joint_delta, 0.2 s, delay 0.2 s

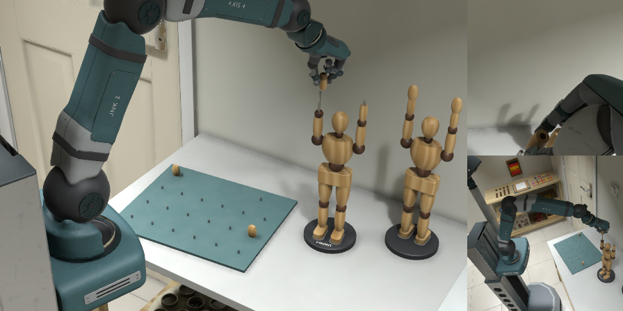R joints 0 18 94 28 25, 674 33 427, 9 26 -96, 94 -33 0, 6, tips 15 31 124, 16 59 126, 7 45 63. Torso joints 626. Camera -395 -1052 1194, 51 67 -54, 80 -60 0

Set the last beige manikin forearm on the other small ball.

R495500504495504494t502508498i502490497m500500500
